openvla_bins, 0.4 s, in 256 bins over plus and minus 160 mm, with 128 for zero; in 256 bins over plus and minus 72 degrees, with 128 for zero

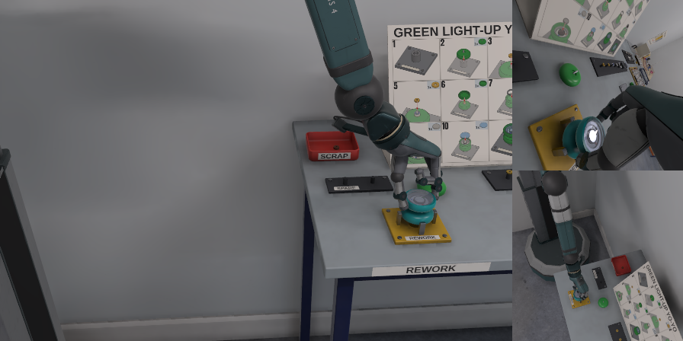R 288 48 970, 14 94 30, 92 -24 32, 33, tips 14 13 124, 15 79 125, 7 44 68. Camera 627, -2 -85 -53

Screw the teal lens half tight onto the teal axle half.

128 129 126 182 184 164 47 129 128 127 128 128 128 128 128 125
